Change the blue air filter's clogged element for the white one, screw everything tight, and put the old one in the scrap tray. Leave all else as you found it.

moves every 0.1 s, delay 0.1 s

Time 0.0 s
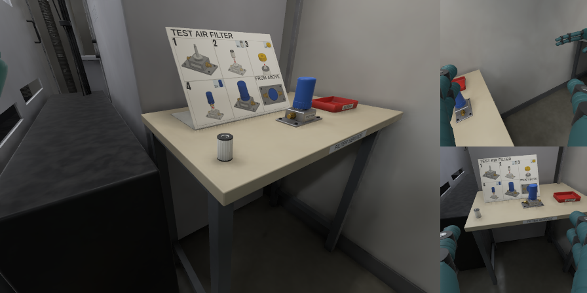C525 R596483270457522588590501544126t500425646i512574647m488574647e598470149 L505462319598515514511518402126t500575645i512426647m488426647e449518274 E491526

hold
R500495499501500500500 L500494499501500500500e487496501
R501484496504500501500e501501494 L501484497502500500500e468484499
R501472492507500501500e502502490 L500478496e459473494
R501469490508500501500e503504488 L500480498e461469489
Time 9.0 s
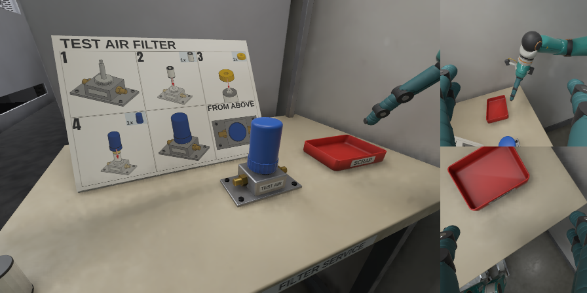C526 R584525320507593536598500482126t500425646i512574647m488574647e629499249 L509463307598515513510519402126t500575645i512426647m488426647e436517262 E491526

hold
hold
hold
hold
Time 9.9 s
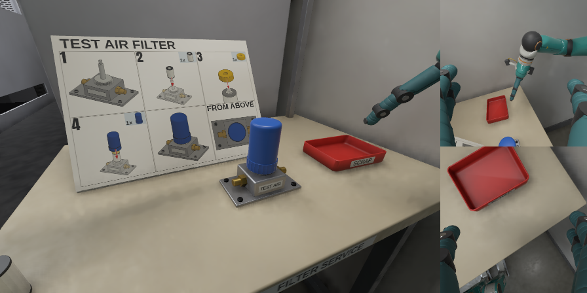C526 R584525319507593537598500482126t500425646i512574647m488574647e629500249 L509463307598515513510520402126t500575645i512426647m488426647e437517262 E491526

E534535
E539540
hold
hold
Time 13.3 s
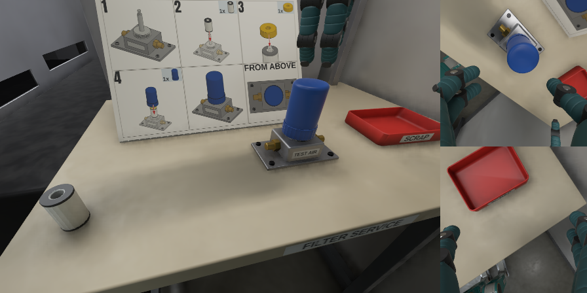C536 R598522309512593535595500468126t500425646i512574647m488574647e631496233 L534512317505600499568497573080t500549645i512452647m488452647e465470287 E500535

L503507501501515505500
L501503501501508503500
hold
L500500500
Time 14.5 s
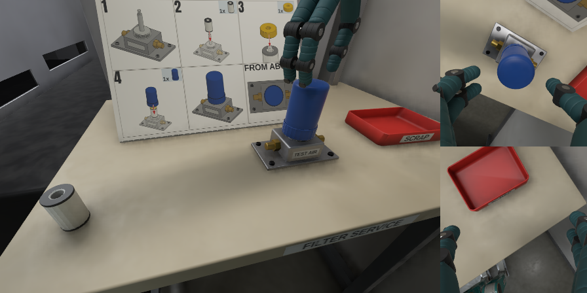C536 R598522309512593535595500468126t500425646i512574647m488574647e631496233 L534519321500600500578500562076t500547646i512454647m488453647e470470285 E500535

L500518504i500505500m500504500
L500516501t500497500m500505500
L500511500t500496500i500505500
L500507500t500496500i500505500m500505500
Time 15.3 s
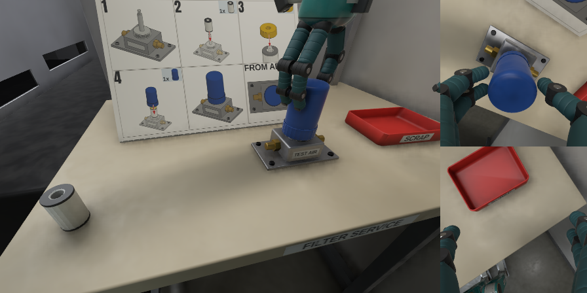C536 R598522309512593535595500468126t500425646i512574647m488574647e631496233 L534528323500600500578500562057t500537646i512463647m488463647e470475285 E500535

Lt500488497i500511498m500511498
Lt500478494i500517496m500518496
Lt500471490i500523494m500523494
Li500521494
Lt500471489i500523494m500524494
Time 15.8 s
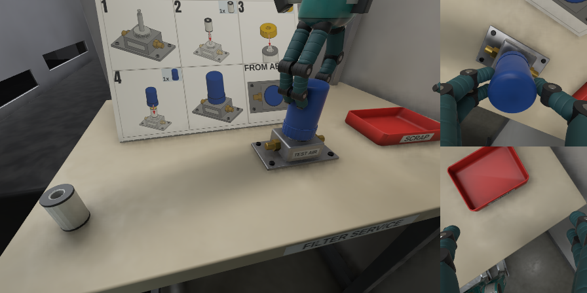C536 R598522309512593535595500468126t500425646i512574647m488574647e631496233 L534528323500600500578500562043t500530645i512471646m488469646e470475285 E500535

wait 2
L500500500500478500500
L500500500500455500500
L501500500500447499500
L501500500500446499500
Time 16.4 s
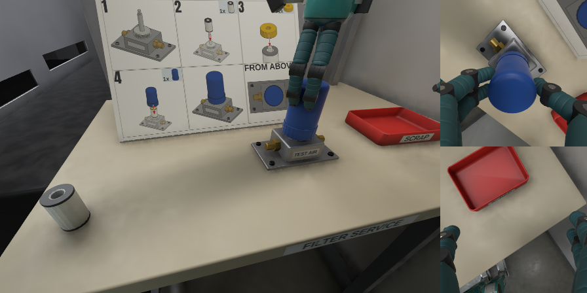C536 R598522309512593535595500468126t500425646i512574647m488574647e631496233 L534528323500600500536500593043t500530645i512470646m488468646e470477284 E500535

L501500500500446500500
L502499501500447500500
L502499501500447500500
L502500501501446499500
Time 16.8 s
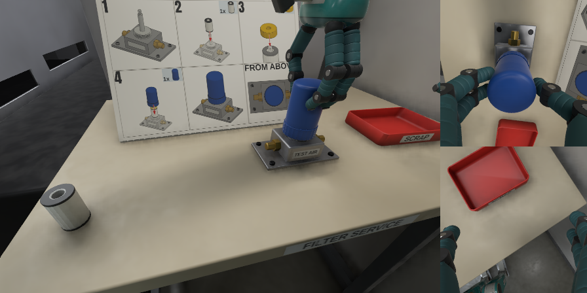C536 R598522309512593535595500468126t500425646i512574647m488574647e631496233 L533528322499600499466500594043t500529645i512470646m488468646e471478284 E500535

L502500502501446500500e501501499
L502499503500446500500
L502499503501446500500
L502500504501446500500
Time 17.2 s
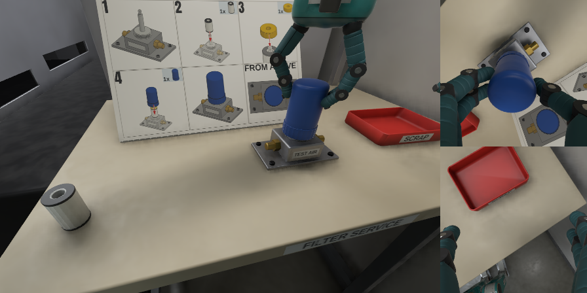C536 R598522309512593535595500468126t500425646i512574647m488574647e631496234 L534528322499600499408500539043t500530645i512470646m488468646e471480284 E500535

L502500504501447499500
L501499505501447500500
L501499505500446500500
L500500505501446500500
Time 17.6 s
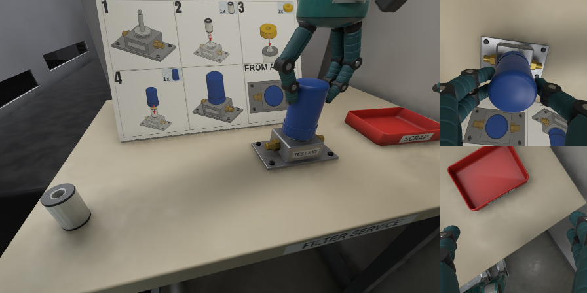C536 R598522309512593535595500468126t500425646i512574647m488574647e631496234 L534528322500600499413499451043t500531645i512471646m488470646e473483282 E500535

L499500505501446500500
L499499505500446500500t500471490i500520494m500522494
L498499505500446500500e502501499
L498500505501446500500
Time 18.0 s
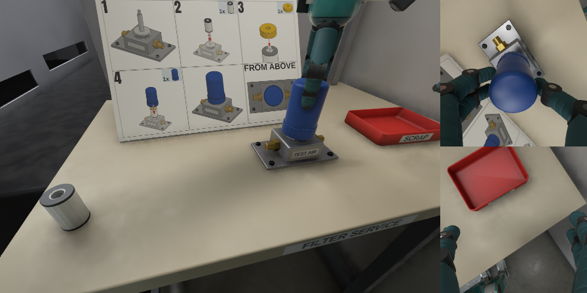C536 R598522309512593535595500468126t500425646i512574647m488574647e631496234 L535528322500600499467499406043t500531645i512472646m488470646e474485281 E500535

L497500504500447500500
L497499504500447500500
L497499503500446501500t500472490i500519494m500520494
L497500503500445501500
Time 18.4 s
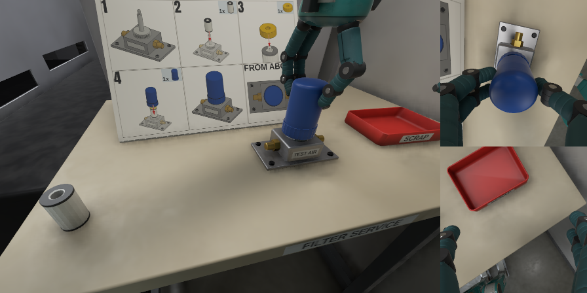C535 R598518310513593535594500466126t500425646i512574647m488574647e630493233 L535524324500600500544500410043t500531645i512472646m488470646e475483282 E500535

L497499502500446500500i500518494
L498499502500447500500e500501499
L498500502500447500500
L498499501500450500500t500479494i500514496m500516496e501501499
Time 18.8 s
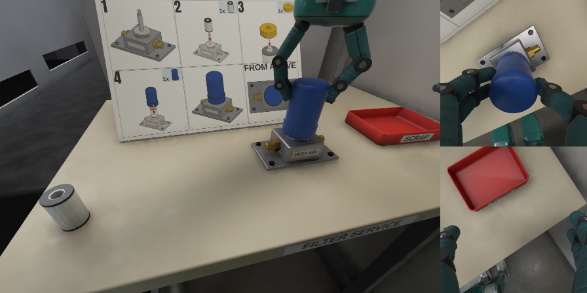C536 R598522309512593535595500468126t500425646i512574647m488574647e631496233 L534528322500600500596500473043t500531645i512472646m488470646e477488278 E500535

L499499501500464500500t500493498i500505499m500505499
L499499501500479500500t500501500i500499500m500499500
L499500501500491500500t500502500i500498500m500498500
Lt500503500i500497500m500497500
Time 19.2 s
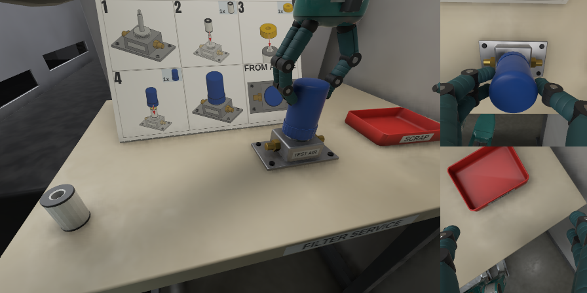C536 R598522309512593535595500468126t500425646i512574647m488574647e631496233 L534528323500600500598500520047t500533645i512470646m488468647e478489277 E500535

L500500500t500503500i500496500m500496500
L500500500500500500500t500506500i500493500m500495500
Lt500504500
L500500500500514500500m500498500
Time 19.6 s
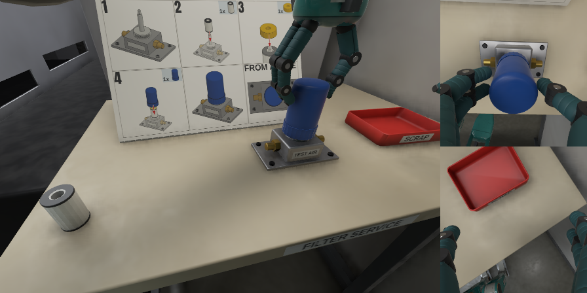C536 R598522309512593535595500468126t500425646i512574647m488574647e631496233 L534528323500600500598500520056t500538645i512465646m488464647e478489277 E500535

L500500500500535500500
L500499500500548500500
L500500500500552500500
L500500500501552500500
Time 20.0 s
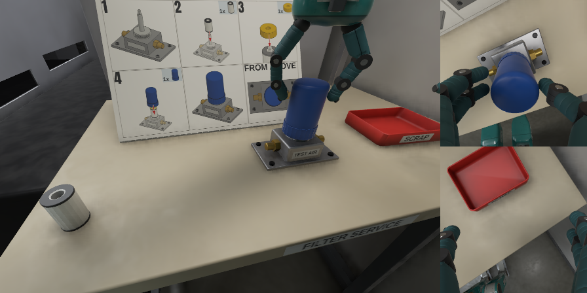C536 R598522309512593535595500468126t500425646i512574647m488574647e631496233 L534527323500600500594500466059t500539645i512463646m488463647e477488278 E500535

L500500500501552500500
L500500500500552500500
L500500500500552500500
L500500500500552500500e495492505
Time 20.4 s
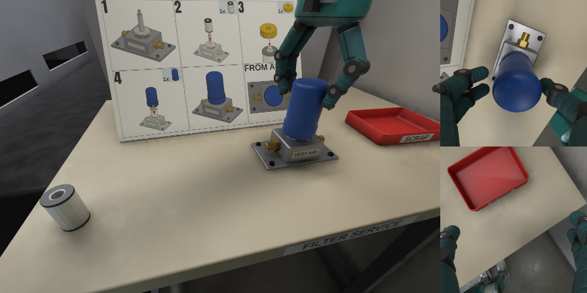C536 R598522309512593535595500468126t500425646i512574647m488574647e631496233 L534528323500600500541500409059t500539645i512463646m488463647e475486280 E500535

L500500500500552500500
L500499500500552500500
L500500499500552500500
L500500500500552500500
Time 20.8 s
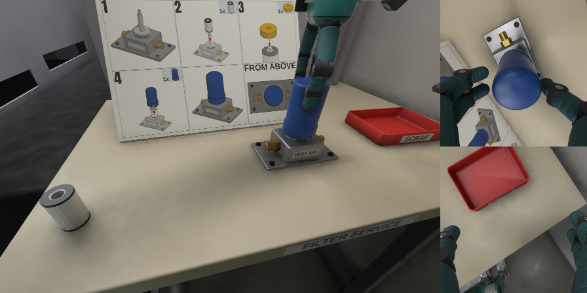C536 R598522309512593535595500468126t500425646i512574647m488574647e631496233 L534527323500600500463500407059t500539645i512463646m488463647e473483281 E500535

L500500500500552500500
L500500500501552500500
L500500500501552500500
L500499500500552500500
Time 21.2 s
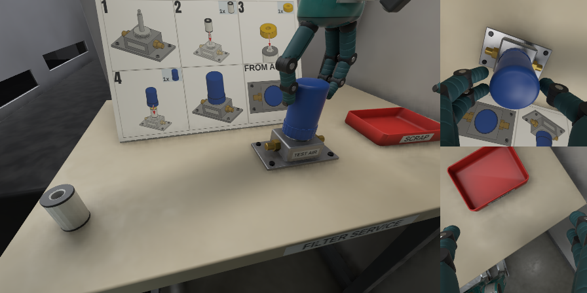C536 R598522309512593535595500468126t500425646i512574647m488574647e631496233 L534528323500600500408500461059t500539645i512463646m488463647e472482282 E500535

L500500500500552501500
L499500500500552500500
L500500500500552500500t500499500i500501500m500501500
L500500500500551500500t500497500i500502500m500502500e498492503
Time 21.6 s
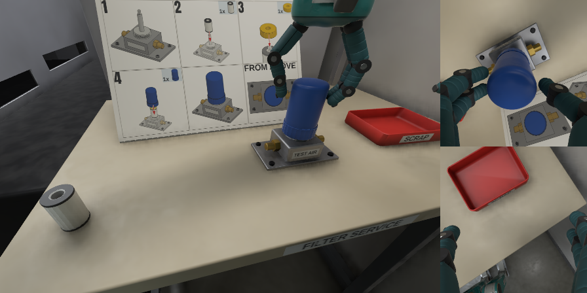C536 R598522309512593535595500468126t500425646i512574647m488574647e631496233 L534528323500600500408500539059t500539645i512463646m488463647e471480283 E500535

L500500500500552500500t500489499i500508499m500508499
L500500500500552500500t500495500i500505500m500505500
L500500500501552500500t500496500i500504500m500505500
L499500501501538500500i500501500m500501500
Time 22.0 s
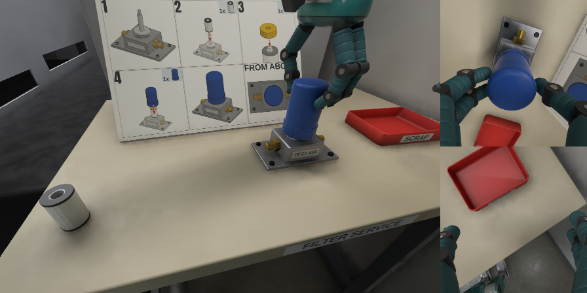C536 R598522309512593535595500468126t500425646i512574647m488574647e631496233 L534528322500600500463500593048t500532645i512467646m488467646e471477284 E500535

L499500501500517500500t500490498i500508499m500508499
Lt500481495i500515497m500515497
Lt500478493i500519496m500519495
Lm500519495
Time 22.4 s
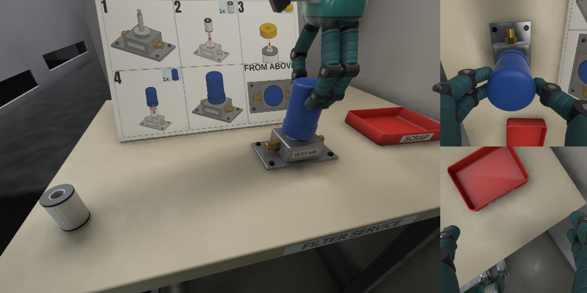C536 R598522309512593535595500468126t500425646i512574647m488574647e631496233 L534528323500600500488500599044t500529645i512468646m488468646e470476284 E500535

L499500500500485500500t500478493i500520495m500521495
L499500500500464500500
L500499501500451500500
L500499501500447500500
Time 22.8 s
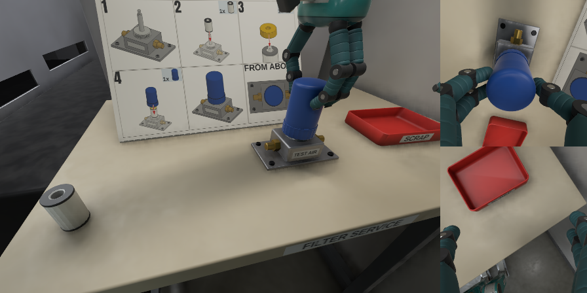C536 R598522309512593535595500468126t500425646i512574647m488574647e631496233 L534528323500600500454500589043t500529645i512468646m488468646e470477284 E500535

L500499501500446500500
L500499501500447500500
L501499502500447500500e501501499
L501499502500446499500
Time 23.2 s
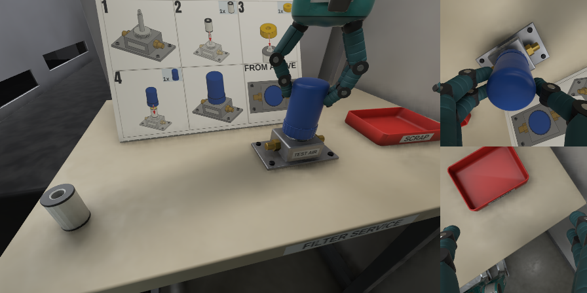C536 R598522309512593535595500468126t500425646i512574647m488574647e631496233 L534528322499600500404499528043t500529645i512468646m488469646e471480283 E500535

L501499502500446499500
L501499503500447500500
L501500503500447500500
L500500503501447500500
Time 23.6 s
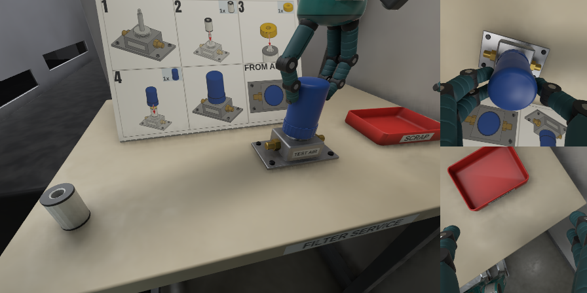C536 R598521309512593535595500468126t500425646i512574647m488574647e631496234 L534527322499600499414499449043t500531645i512470646m488470646e472481283 E500535

L500499504501447500500t500476492i500517496m500517496
L500499504501446499500
L499500504501446499500e501502499
L499500504500446500500e502501498
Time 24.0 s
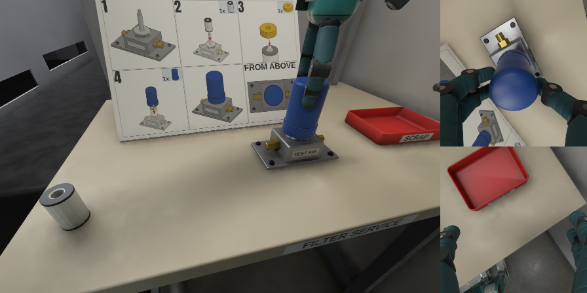C536 R598522309512593535595500468126t500425646i512574647m488574647e631496234 L534527322500600500478500402043t500532645i512471646m488471646e474484282 E500535

L499499504500447500500e503503498
L499499503501447500500e503506498
L499499503501447500500
L499499504501447500500
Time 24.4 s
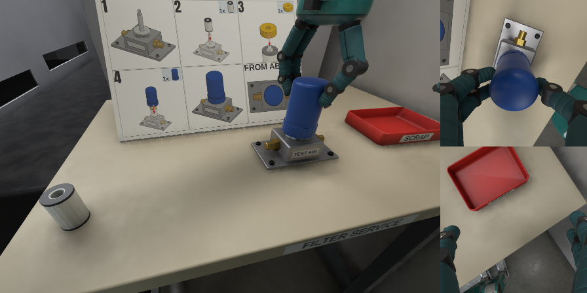C536 R598522309512593535595500468126t500425646i512574647m488574647e631496234 L534527322500600499555500417043t500532645i512471646m488471647e475485281 E500535

L499499504501446500500
L499499504501446500500
L499499504500446500500
L499499504500447500500i500514496m500515496
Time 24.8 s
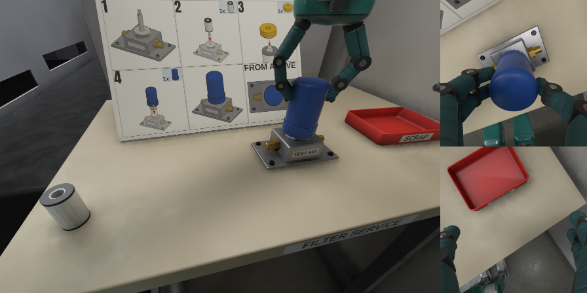C536 R598522309512593535595500468126t500425646i512574647m488574647e631496234 L534527322500600499599500483043t500532645i512471646m488471647e477488279 E500535

L499499504501457500500t500488497i500507498m500508498e502501498
L499499504501473500500t500501500i500501500m500501500
L498500503501487500500t500502500i500499500m500499500
Lt500504500i500498500m500499500
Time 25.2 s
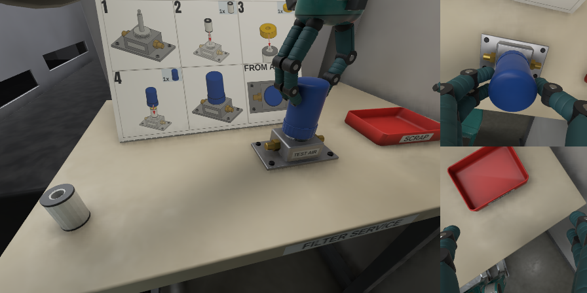C536 R598522309512593535595500468126t500425646i512574647m488574647e631496234 L534527322500600500593500536046t500532645i512470647m488469647e478489277 E500535

L500500502500499500500t500504500i500496500m500497500
Lt500506500i500493500m500494500
Lt500504500m500494499
L500500499500501500500t500502500
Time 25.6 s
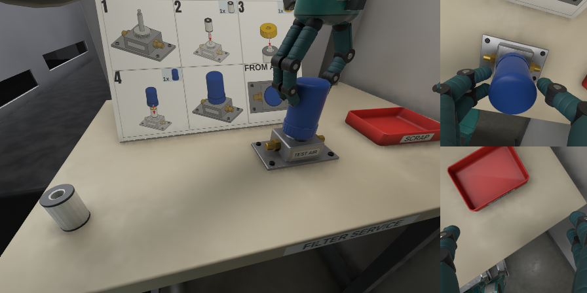C536 R598522309512593535595500468126t500425646i512574647m488574647e631496233 L534527323500600500592500539056t500538645i512465647m488464647e479489277 E500535

L500500499500515500500m500499500
L500500500500537500500
L500499501501550500500
L500499500501553500500
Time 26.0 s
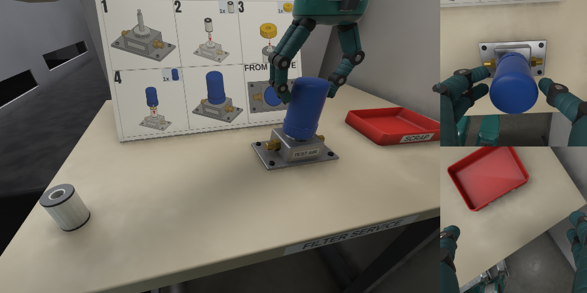C536 R598522309512593535595500468126t500425646i512574647m488574647e631496233 L534527323500600500600500503059t500539645i512463646m488462647e478489278 E500535

L500500499500554500500
L500500500500554501500
L500500500500554501500
L500500500500554500500e494493505
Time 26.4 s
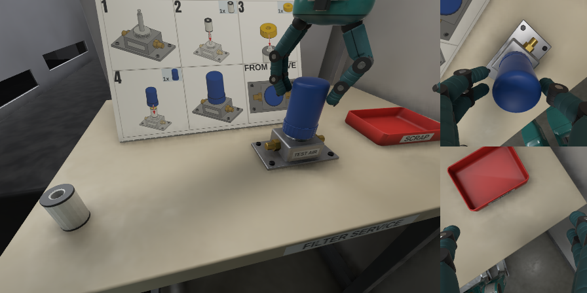C536 R598522309512593535595500468126t500425646i512574647m488574647e631496233 L534527323499600500570501428059t500539645i512463646m488462647e476487279 E500535

L500500500500555500500
L500500500500554500500
L500500500500554500500
L500500500500554500500
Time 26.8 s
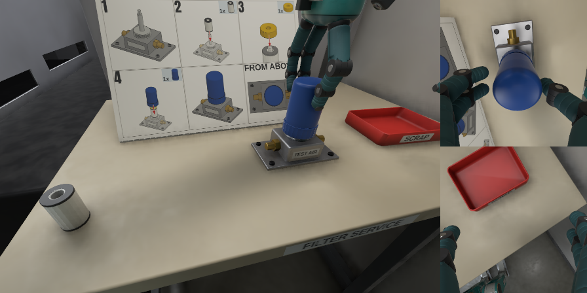C536 R598522309512593535595500468126t500425646i512574647m488574647e631496233 L534527323500600500484500401059t500539645i512463646m488462647e474483281 E500535

L500500500500554500500
L500500500500554500500
L500499500500555500500
L500499500500554500500
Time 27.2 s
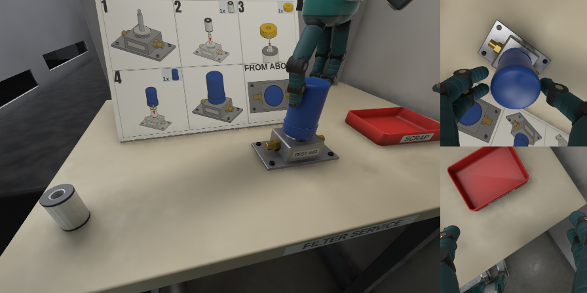C536 R598522309512593535595500468126t500425646i512574647m488574647e631496233 L534527323500600500422500437059t500539645i512463646m488462647e473482282 E500535

L500500500500554500500
L500500500500554500500e496492503
L500500500500554500500
L500500500500554500500t500499500i500501500m500501500
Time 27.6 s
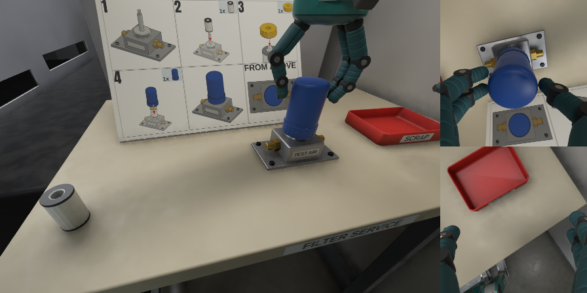C536 R598522309512593535595500468126t500425646i512574647m488574647e631496233 L534527323500600500401500514059t500539645i512463646m488462647e471479283 E500535

L500501500500554500500t500497500i500503500m500503500
L500500500501554500500t500489499i500509499m500509499
L500500500501554500500t500495500i500505500m500505500
L500499500500554500500t500496500i500501500m500505500
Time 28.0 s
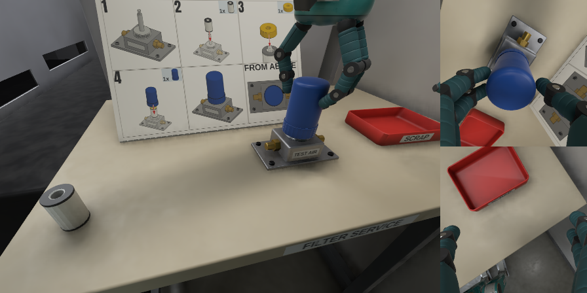C536 R598522309512593535595500468126t500425646i512574647m488574647e631496233 L534527323500600500453500588048t500532645i512466646m488467646e471477284 E500535

L499500501500540501500i500502500m500501500
L499500501500518500500t500490498i500509498m500509498
Lt500481495i500516497m500516497
Lt500477493i500519496m500519495
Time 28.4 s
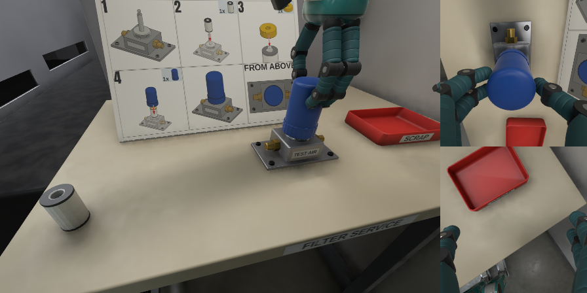C536 R598522309512593535595500468126t500425646i512574647m488574647e631496233 L534527323500600500488500599046t500530645i512467646m488468646e471476284 E500535

Lm500519495
L499500500500485500500t500478493i500520496m500521495
L499500500500463500500
L499500500500451500500
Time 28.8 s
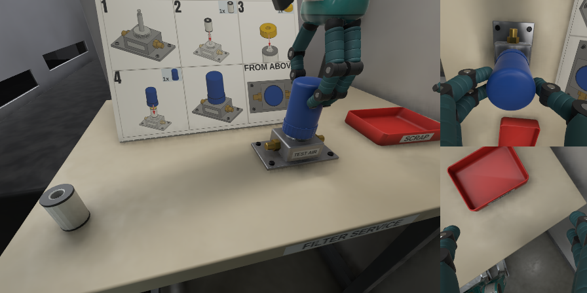C536 R598522309512593535595500468126t500425646i512574647m488574647e631496233 L534527323500600500471500596044t500529645i512468646m488468646e470477284 E500535

L500500501500448500500e501501499
L500500501500446500500
L500500501500446500500
L501500501500446500500
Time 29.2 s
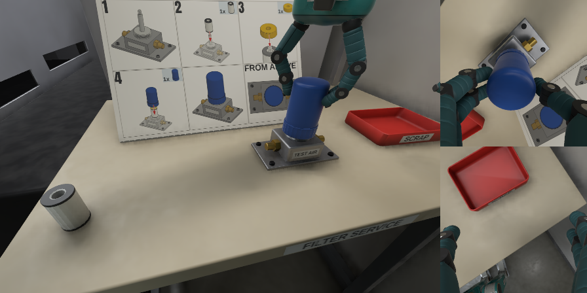C536 R598522309512593535595500468126t500425646i512574647m488574647e631496234 L534527322500600500411500546044t500529645i512468647m488469646e471478284 E500535

L501500502500447500500
L501500502500447500500
L501500502500447499500t500476492i500518495m500518495
L501500503500446499500
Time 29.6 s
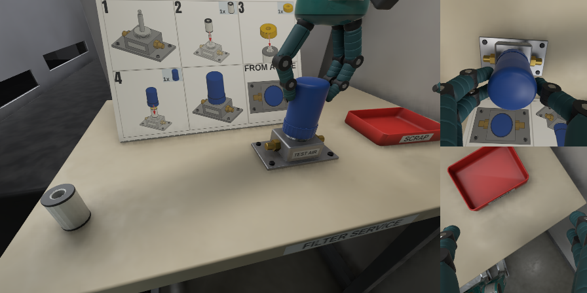C536 R598522309512593535595500468126t500425646i512574647m488574647e631496234 L534527322499600500405499468044t500530645i512469647m488470646e472480283 E500535

L500500503500446500500e502502499
L500500503501446500500
L500500504501447500500
L500500504500446500500
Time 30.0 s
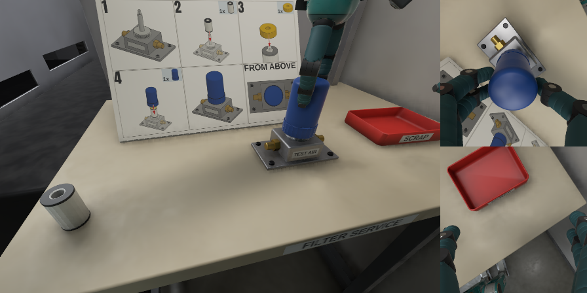C536 R598522309512593535595500468126t500425646i512574647m488574647e631496234 L534527322500600500459500409044t500531645i512470646m488470646e473482282 E500535

L500500504500447500500
L500500504501447500500
L499500504501447500500
L499500504501446500500i500515496m500516496
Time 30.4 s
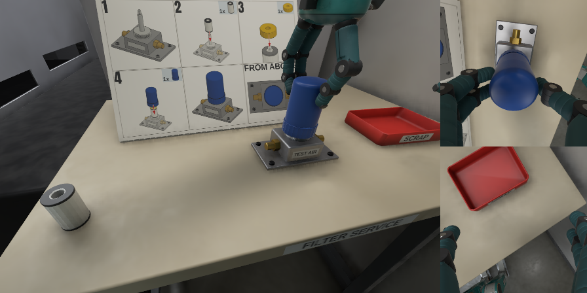C536 R598522309512593535595500468126t500425646i512574647m488574647e631496234 L534527322500600499537499407044t500532645i512471646m488471646e475485281 E500535

L499500504501446500500e502503498
L499500504501446500500e502502498
L499500504501446500500e504503497
L499499504500447500500e505504497
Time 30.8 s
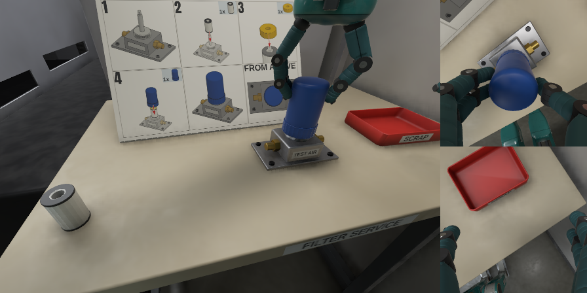C536 R598522309512593535595500468126t500425646i512574647m488574647e631496234 L534527322500600500597500474044t500531645i512471646m488471646e477487279 E500535

L499499504500447500500t500476492m500515496e505504497
L498500504501457500500t500488497i500507498m500508498
L498500504501473500500t500501500i500501500m500501500
L498500504500487501500t500502500i500499500m500499500
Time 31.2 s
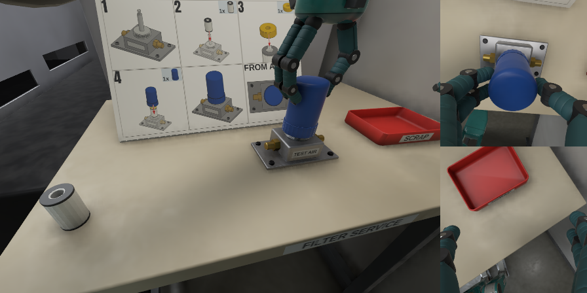C536 R598522309512593535595500468126t500425646i512574647m488574647e631496234 L534527322501600500595500532045t500531645i512470646m488469646e478489278 E500535

Lt500503500i500498500m500498500
Lt500503500i500496500m500497500
Lt500505500i500494500m500495500
hold
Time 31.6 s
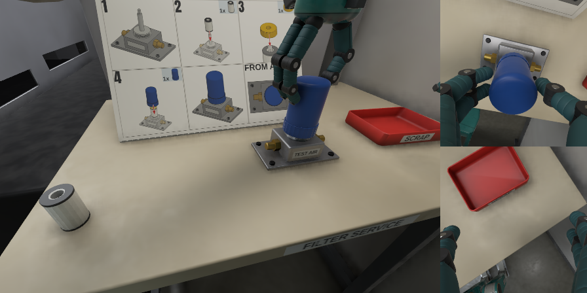C536 R598522309512593535595500468126t500425646i512574647m488574647e631496233 L534527323500600500592500539051t500535645i512467646m488466647e479489277 E500535

L500500500500507500500
L500500500500528500500
L500500500501546500500
L500500499501553500500
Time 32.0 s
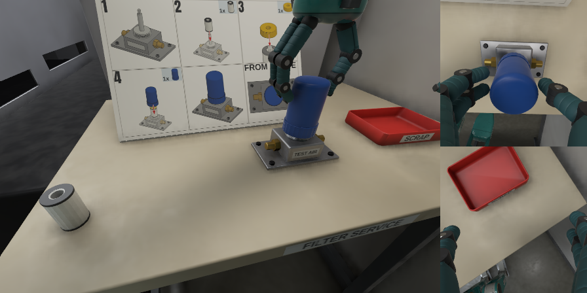C536 R598522309512593535595500468126t500425646i512574647m488574647e631496233 L534527323500600500599500511058t500539645i512464646m488463647e478488278 E500535

L500500499500554500500
L501499500500555500500
L501500500500554500500
L500500500500554500500e494492505
